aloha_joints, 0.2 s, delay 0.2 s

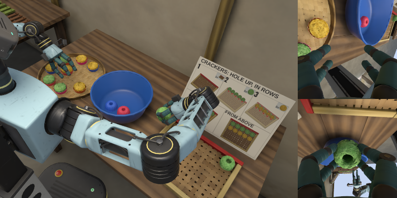R joints 38 111 -50 101 -38 78 -2, 352 -422 162, 8 60 -80, -98 19 4, 36, tips 19 -25 131, 19 26 131, -19 26 131, -19 -26 131. L joints 87 62 -85 125 -64 60 -45, 371 66 168, -8 -65 -76, -16 -74 65, 64, tips 19 40 131, 19 -40 131, -19 -40 131, -19 40 131. Torso joints 596. Base. Camera -223 -549 908, 62 22 -75, 40 -91 6
[1.519, 1.089, -1.476, 2.180, -1.119, 1.051, -0.779, 0.57, 0.019, 0.040, 0.131, 0.019, -0.040, 0.131, -0.019, -0.040, 0.131, -0.019, 0.040, 0.131, 0.663, 1.935, -0.864, 1.765, -0.657, 1.368, -0.026, 0.32, 0.019, -0.025, 0.131, 0.019, 0.026, 0.131, -0.019, 0.026, 0.131, -0.019, -0.026, 0.131, 0.596, 0.000, 0.000, 0.000]

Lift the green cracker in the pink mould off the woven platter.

[1.616, 0.987, -1.545, 2.185, -1.307, 1.262, -0.619, 0.58, 0.019, 0.039, 0.131, 0.019, -0.040, 0.131, -0.019, -0.040, 0.131, -0.019, 0.040, 0.131, 0.552, 1.881, -0.773, 1.501, -0.928, 1.455, -0.096, 0.19, 0.019, -0.017, 0.129, 0.019, 0.013, 0.128, -0.019, 0.013, 0.128, -0.019, -0.014, 0.127, 0.596, 0.000, 0.000, 0.000]
